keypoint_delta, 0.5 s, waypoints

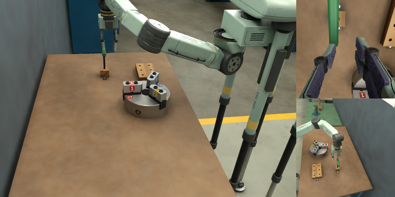R -154 549 1246, 1 100 -1, 98 -1 22, 36. Base. Camera 1544, 3 55 83, 100 -5 0

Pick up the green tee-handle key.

R471502532497499506499500500 B500500500
